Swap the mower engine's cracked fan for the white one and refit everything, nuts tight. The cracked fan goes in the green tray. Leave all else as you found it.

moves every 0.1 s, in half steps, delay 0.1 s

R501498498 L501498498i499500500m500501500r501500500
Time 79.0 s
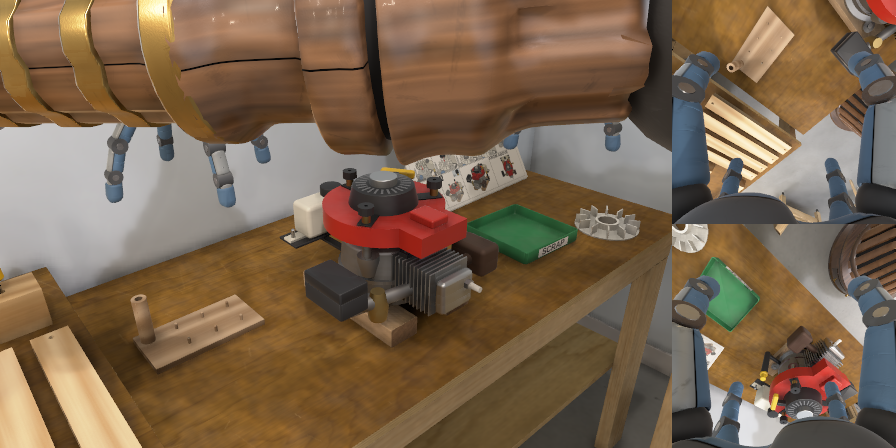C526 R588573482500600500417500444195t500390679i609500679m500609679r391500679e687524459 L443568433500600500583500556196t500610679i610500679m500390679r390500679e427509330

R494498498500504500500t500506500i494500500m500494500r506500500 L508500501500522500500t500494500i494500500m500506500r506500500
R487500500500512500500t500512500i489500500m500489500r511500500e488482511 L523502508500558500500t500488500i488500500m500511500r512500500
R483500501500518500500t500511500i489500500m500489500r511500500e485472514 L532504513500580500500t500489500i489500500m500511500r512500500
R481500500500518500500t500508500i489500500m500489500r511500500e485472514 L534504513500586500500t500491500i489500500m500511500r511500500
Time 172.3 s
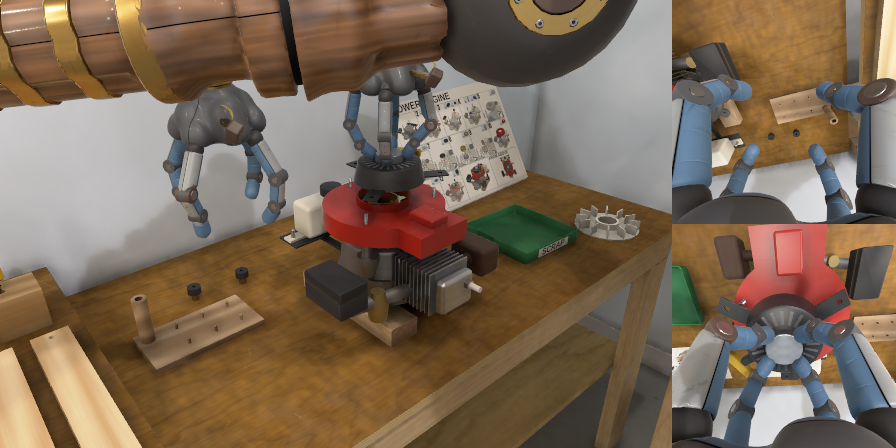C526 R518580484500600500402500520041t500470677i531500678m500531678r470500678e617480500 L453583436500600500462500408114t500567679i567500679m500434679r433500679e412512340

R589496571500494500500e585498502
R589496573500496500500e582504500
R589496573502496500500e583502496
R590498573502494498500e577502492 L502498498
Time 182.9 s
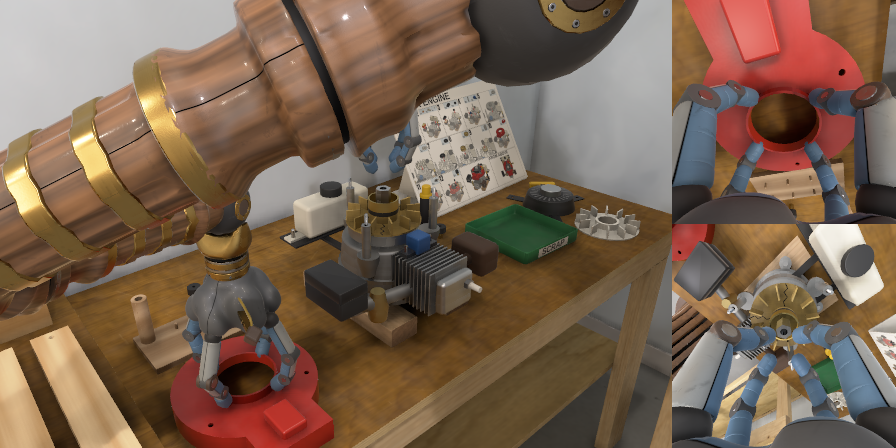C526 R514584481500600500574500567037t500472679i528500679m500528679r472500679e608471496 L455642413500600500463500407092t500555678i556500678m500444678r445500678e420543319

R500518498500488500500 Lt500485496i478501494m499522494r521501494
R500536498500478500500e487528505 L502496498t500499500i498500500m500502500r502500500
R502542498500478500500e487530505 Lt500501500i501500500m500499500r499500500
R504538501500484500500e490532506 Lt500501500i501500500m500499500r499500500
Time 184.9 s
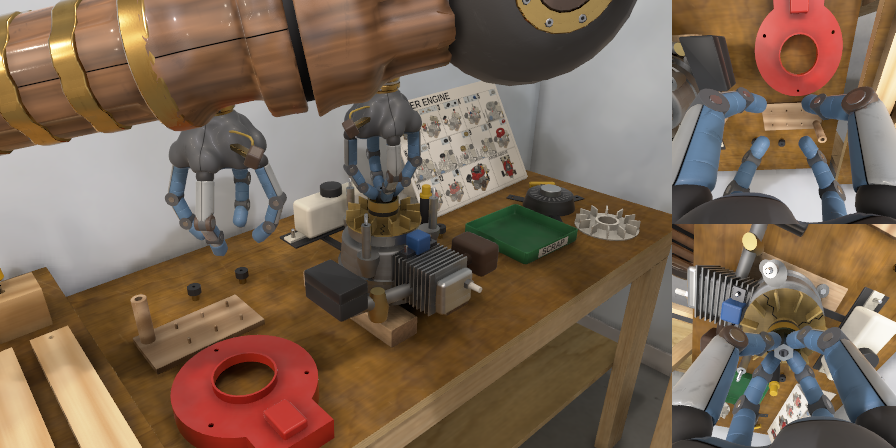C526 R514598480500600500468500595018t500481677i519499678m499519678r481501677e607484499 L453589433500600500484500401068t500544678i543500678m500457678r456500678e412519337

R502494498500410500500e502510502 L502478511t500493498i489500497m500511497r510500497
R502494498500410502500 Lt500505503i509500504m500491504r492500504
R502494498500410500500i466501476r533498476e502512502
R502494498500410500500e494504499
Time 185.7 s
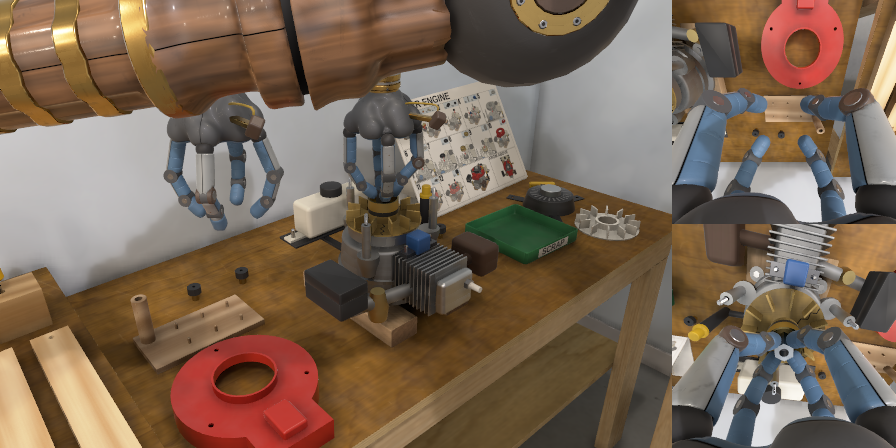C526 R514598480500600500401500485018t500481678i519499678m500519678r481501677e609487500 L452583436500600500488500401065t500542679i543500679m500457679r458500679e412517340

R502494498500410500500i466502476r533498476e498506500
R502494498500410500500
R502494498500410500500e498506500
R502494498500410500500
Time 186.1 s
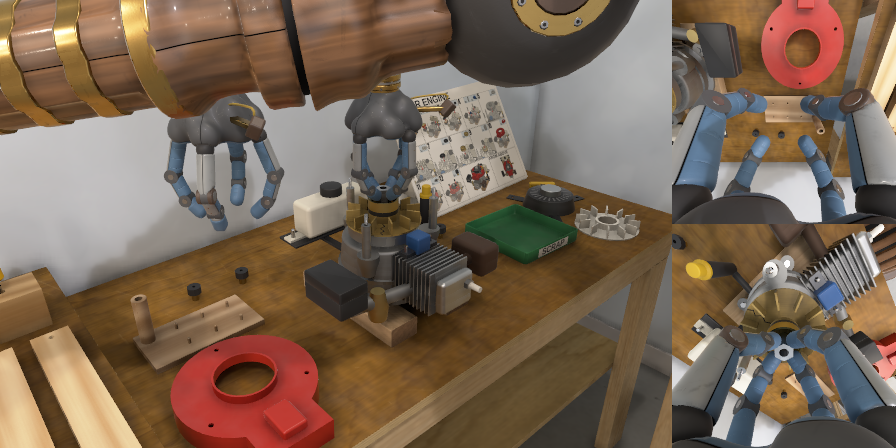C526 R514598480500600500434500425018t500481678i519499678m500519678r481501677e609489500 L453584436500600500487500401065t500542679i543500679m500457679r458500679e412517340

R502494498500410500500e500510502
R502494498500410502500e500508502
R502494498500408502500
R502494498500408500500t500524484i466503476r533497476e500506500
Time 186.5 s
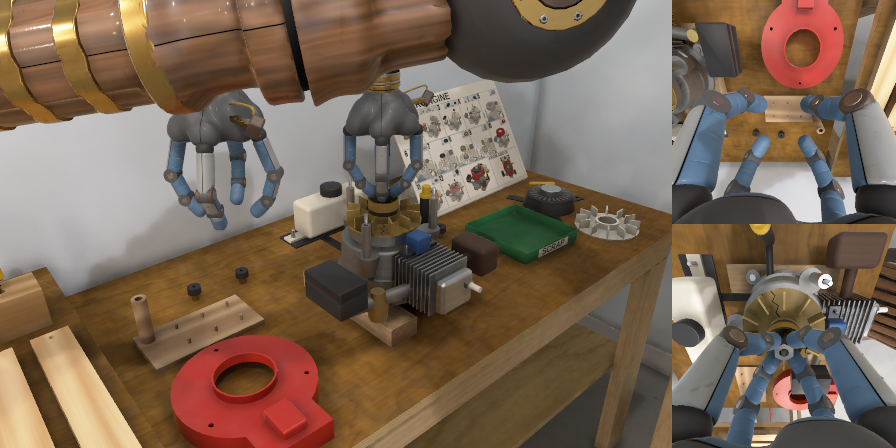C526 R514598481500600500497500400018t500481678i519499678m500519678r481501677e609490501 L452583436500600500487500401065t500542679i543500679m500457679r458500679e412516340

R502494498500410500500
R502494498502410500500e498502500
R502494498500410502500
R502494498500410500500e500504500
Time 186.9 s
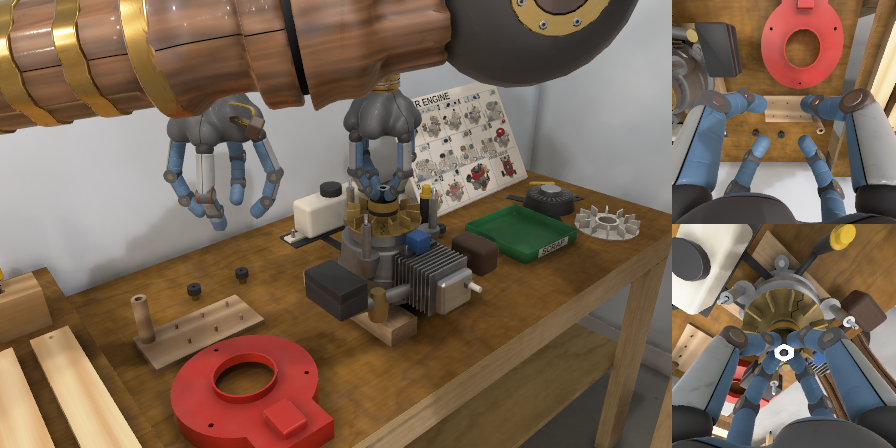C526 R514598481500600500562500422018t500481677i519500678m500519678r481501677e610491501 L452583436500600500488500401065t500542679i543500679m500457679r458500679e412517340

R502494498500410500500
R502494498500416500500e500508502
R502494498500450502500
R504494499500484502500
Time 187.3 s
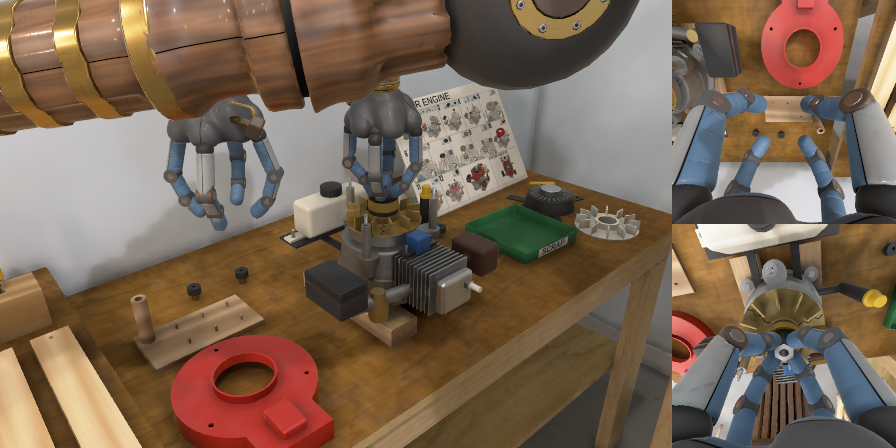C526 R514598481501600500598499478018t500481677i519500678m500519678r481500677e610492501 L452583436500600500487500401065t500542679i543500679m500457679r458500679e412516340

Rm504466475r533496476
R502494498
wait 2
L504496499
L506496501
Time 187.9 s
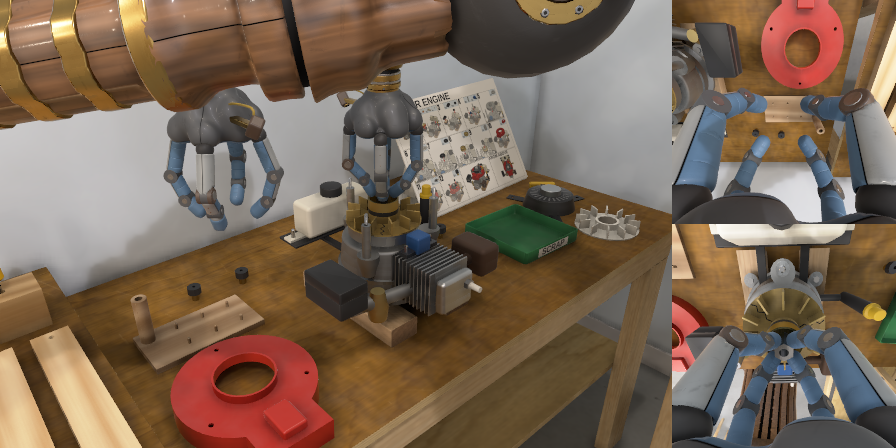C526 R514598481500600500599500485018t500481677i519499678m500519678r481500677e610492501 L452583436500600500488500401065t500542679i543500679m500457679r458500679e412516340

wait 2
Ri467504476r533495476
hold
Rt500513493i482502490m502481490r518497490
R502492498500502500500t500499500i499500500m500499500r501500500
Ri501500500m500501500r499500500
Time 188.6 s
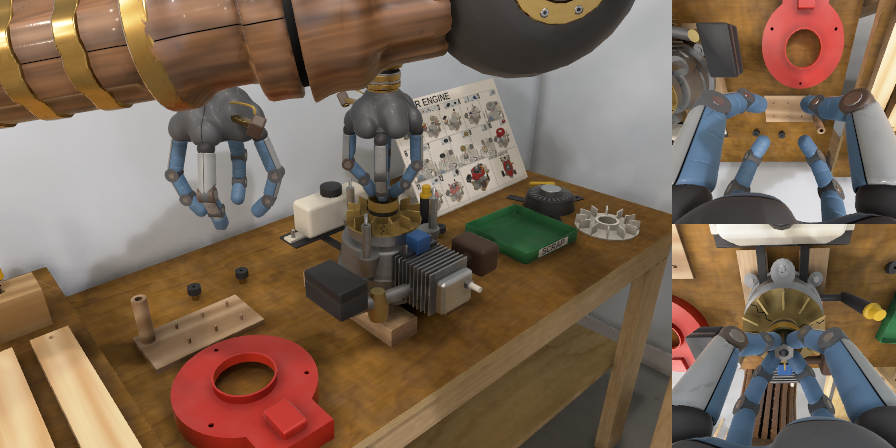C526 R514598481500600500599500485018t500481678i519500678m500519678r481500678e610492501 L453583436500600500488500401065t500542679i543500679m500457679r458500679e412516340

Rt500499499i501500499m500501499r499500499
R504496499500522500500t500499499i501500499m500501499r499500499
R504498499500558500500t500498499i502500499m500502499r498500499e498500500
R504500499500582500500t500494501i506501500m500506500r494499500
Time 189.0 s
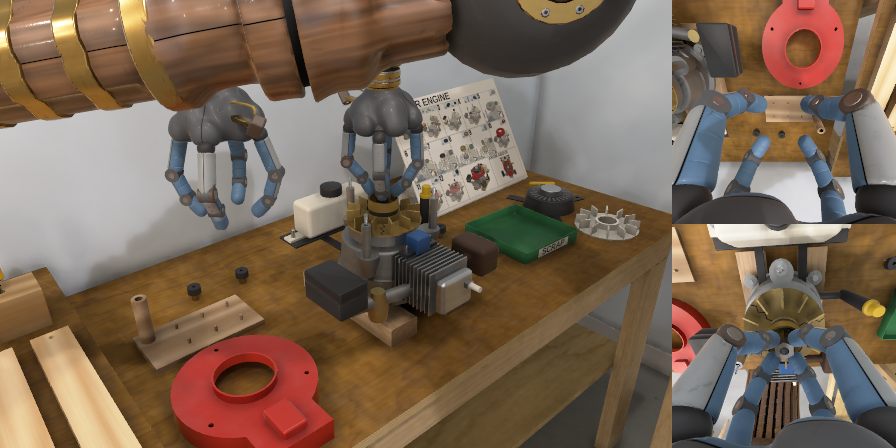C526 R514597480500600500598500478023t500479677i522499678m500522678r478501678e610492501 L453583436500600500488500401065t500542679i543500679m500457679r458500679e412516340

R502500498500590500500i507501500r493499500e494500499 L502498498
R502500498500590500500i505501501r495499501
R502498498500590500500t500498501i502500501r498500501
R504498499500590500500e496500499
